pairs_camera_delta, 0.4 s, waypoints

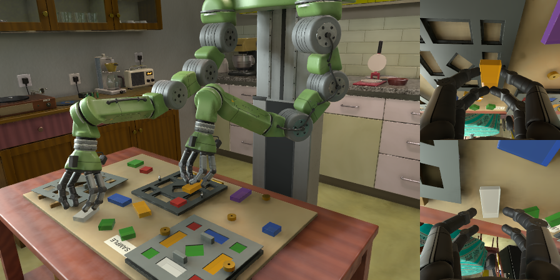R -355 177 895, -7 100 -3, 95 6 -31, 45, tips 18 -31 147, 18 31 147, -18 30 147, -18 -30 147. L -48 124 983, -20 98 4, 75 17 -64, 30, tips 18 23 146, 18 -23 146, -18 -8 142, -18 7 141. Base. Camera 480, -3 -95 -30

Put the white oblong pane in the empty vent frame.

R: position x=+0 y=+0 z=+0 rotation rx=+0.0 ry=+0.0 rz=+0.0 grip=+1 thumb thumb_x=+0 thumb_y=+0 thumb_z=+0 index index_x=+0 index_y=+0 index_z=+0 middle middle_x=+0 middle_y=+0 middle_z=+0 ring ring_x=+0 ring_y=+0 ring_z=+0 | L: position x=+2 y=+2 z=+2 rotation rx=+0.1 ry=+0.2 rz=+0.1 grip=-15 thumb thumb_x=+0 thumb_y=-12 thumb_z=-4 index index_x=+0 index_y=+16 index_z=-5 middle middle_x=+0 middle_y=+1 middle_z=+0 ring ring_x=+0 ring_y=+0 ring_z=+0 | base forward=+0 left=+0 turn_left=+0.0
